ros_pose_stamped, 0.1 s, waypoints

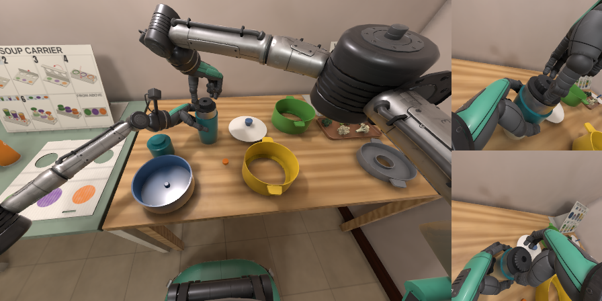R 613 18 176, 0 -2 -100, 74 -67 1, 64, tips 15 6 124, 24 85 125, 7 85 126, -10 41 61, -22 40 56. L 612 25 89, -9 -88 -46, -100 10 0, 72, tips 15 -3 124, 24 -90 126, 7 -90 125, -10 -43 56, -22 -42 51. Base. Head -5 39. Camera 169 -6 447, 64 -6 -77, -8 -100 2
right_pose: {position: {x: 0.6132, y: 0.0181, z: 0.1757}, orientation: {x: 0.913, y: 0.408, z: -0.006, w: 0.007}}
right_gripper: {position: 0.0639}
right_thumb: {thumb_x: 0.0153, thumb_y: 0.0063, thumb_z: 0.1244}
right_index: {index_x: 0.0243, index_y: 0.0852, index_z: 0.1253}
right_middle: {middle_x: 0.0066, middle_y: 0.0853, middle_z: 0.1256}
right_ring: {ring_x: -0.0101, ring_y: 0.0407, ring_z: 0.0612}
right_little: {little_x: -0.0216, little_y: 0.0397, little_z: 0.0562}
left_pose: {position: {x: 0.6122, y: 0.0246, z: 0.0889}, orientation: {x: 0.573, y: -0.634, z: 0.350, w: 0.383}}
left_gripper: {position: 0.0722}
left_thumb: {thumb_x: 0.0154, thumb_y: -0.0027, thumb_z: 0.1244}
left_index: {index_x: 0.0240, index_y: -0.0898, index_z: 0.1257}
left_middle: {middle_x: 0.0068, middle_y: -0.0900, middle_z: 0.1252}
left_ring: {ring_x: -0.0099, ring_y: -0.0430, ring_z: 0.0560}
left_little: {little_x: -0.0216, little_y: -0.0417, little_z: 0.0512}
base: {forward: 0.0000, left: 0.0000, turn_left: 0.000}
head: {pan: -0.081, tilt: 0.680}

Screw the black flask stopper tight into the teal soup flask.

right_pose: {position: {x: 0.6118, y: 0.0166, z: 0.1761}, orientation: {x: 0.795, y: 0.606, z: -0.008, w: 0.006}}
right_gripper: {position: 0.0627}
right_thumb: {thumb_x: 0.0155, thumb_y: 0.0074, thumb_z: 0.1244}
right_index: {index_x: 0.0242, index_y: 0.0856, index_z: 0.1253}
right_middle: {middle_x: 0.0066, middle_y: 0.0857, middle_z: 0.1256}
right_ring: {ring_x: -0.0101, ring_y: 0.0407, ring_z: 0.0632}
right_little: {little_x: -0.0211, little_y: 0.0395, little_z: 0.0573}
left_pose: {position: {x: 0.6117, y: 0.0239, z: 0.0893}, orientation: {x: 0.576, y: -0.632, z: 0.351, w: 0.380}}
left_gripper: {position: 0.0574}
left_thumb: {thumb_x: 0.0169, thumb_y: -0.0397, thumb_z: 0.1195}
left_index: {index_x: 0.0226, index_y: -0.0698, index_z: 0.1248}
left_middle: {middle_x: 0.0063, middle_y: -0.0721, middle_z: 0.1224}
left_ring: {ring_x: -0.0100, ring_y: -0.0431, ring_z: 0.0555}
left_little: {little_x: -0.0212, little_y: -0.0418, little_z: 0.0514}
base: {forward: -0.0001, left: 0.0005, turn_left: 0.000}
head: {pan: -0.069, tilt: 0.681}
